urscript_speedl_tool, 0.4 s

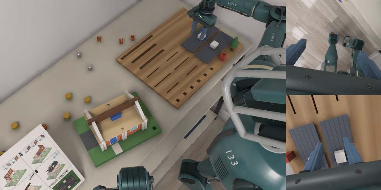R 256 1019 989, -14 98 -14, -69 0 72, 43. L -20 853 188, 0 100 0, 18 0 98, 110. Base. Camera 1114, 0 84 54, 100 0 0

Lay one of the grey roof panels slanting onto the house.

speedl(in_tool([-0.124, 0.014, 0.030, 0.02, 0.04, -0.07]), a=5) # right
rq_move(156) # right
speedl(in_tool([0.000, 0.000, 0.000, 0.00, 0.00, 0.00]), a=5) # left
rq_move(0) # left
set_base([0.000, 0.000, 0.000])
